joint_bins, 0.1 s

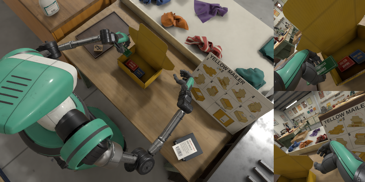R joints 24 37 -11 90 74 -44 36, 609 -216 183, 23 85 -47, 96 -26 0, 29, tips 15 25 124, 22 69 125, 4 69 125, -12 68 121, -28 70 109. L joints 35 31 -36 110 22 -86 40, 523 140 125, 0 0 -100, -100 1 0, 40, tips 15 -15 124, 21 -70 126, 4 -70 125, -13 -70 122, -27 -67 109. Torso joints 311. Base. Camera 82 -346 1183, 27 20 -94, 71 -70 5

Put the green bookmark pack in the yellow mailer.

128 128 128 128 128 128 128 76 128 128 128 128 128 128 128 128 128 128 128 128 128 128 128 133 115 120 122 119 123 134 67 128 128 128 128 128 128 128 128 128 128 128 128 128 128 128 128 128 128 128
